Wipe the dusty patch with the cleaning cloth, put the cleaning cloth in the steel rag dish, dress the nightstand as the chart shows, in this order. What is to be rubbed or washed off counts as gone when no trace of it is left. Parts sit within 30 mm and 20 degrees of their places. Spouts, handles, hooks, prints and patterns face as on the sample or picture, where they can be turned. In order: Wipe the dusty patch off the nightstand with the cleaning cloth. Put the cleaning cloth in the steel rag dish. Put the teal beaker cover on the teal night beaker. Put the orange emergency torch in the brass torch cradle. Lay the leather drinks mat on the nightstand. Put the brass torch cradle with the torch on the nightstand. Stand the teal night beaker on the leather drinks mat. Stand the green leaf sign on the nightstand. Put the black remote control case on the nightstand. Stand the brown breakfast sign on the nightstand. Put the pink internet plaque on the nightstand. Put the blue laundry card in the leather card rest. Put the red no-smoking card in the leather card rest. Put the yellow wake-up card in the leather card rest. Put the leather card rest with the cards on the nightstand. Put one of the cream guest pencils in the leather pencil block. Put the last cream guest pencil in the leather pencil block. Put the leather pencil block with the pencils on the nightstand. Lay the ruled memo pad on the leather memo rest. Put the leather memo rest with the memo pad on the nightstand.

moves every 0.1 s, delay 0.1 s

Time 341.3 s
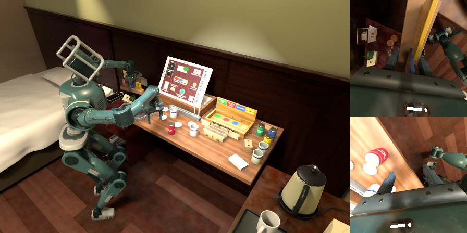C535 R469713538500600500416500445074e441655469 L408731674500600499453499412048e333679689

L475537533500503500500
L475537533500502500500
Re500500500 L475537533500502500500e482502494
L476537533501503500500
L476536533501503500500
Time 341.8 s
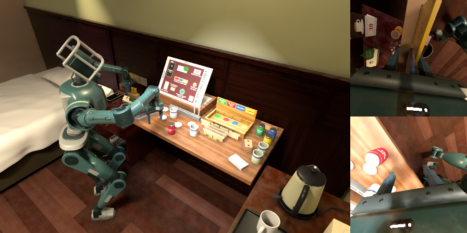C535 R469713538500600500416500445074e441655469 L394752692500600499449499414048e322679685

L475537533500502500500
L476537532500502500500
L476537533500503500500
L476536533500503500500
L475536533501502500500
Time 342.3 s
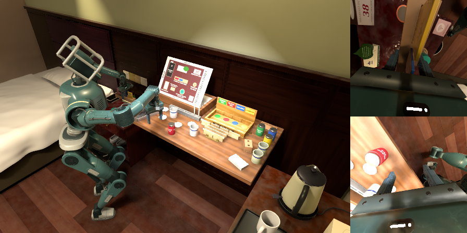C535 R469713538500600500416500445074e441655469 L382772709500600499445499417048e323679686

L475537532501502500500
L476537532500503500500
L476536532500503500500
L477533531501503500500
L480529528
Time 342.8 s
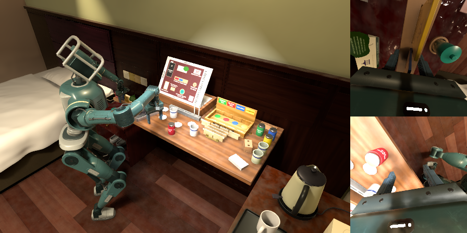C535 R469713539500600500416500445074e441655469 L369792726500600499441499419048e336683689

L486521521501502500500
L491514513
L495506506e505509500
Le499504500
hold
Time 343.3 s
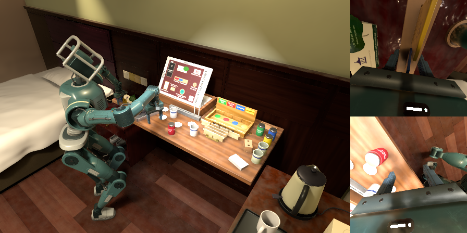C535 R469713539500600500416500445074e441655469 L363801734500600500439500421048e343689690

hold
hold
hold
L500503500
L501508500
